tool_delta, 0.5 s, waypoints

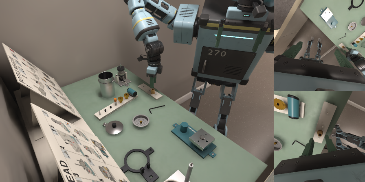R 76 583 835, -1 100 0, 34 1 94, 38. L 343 266 603, 0 100 0, -93 0 37, 110. Camera 666, -2 61 80, 100 3 0

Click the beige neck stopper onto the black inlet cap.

R501503553 L500500500
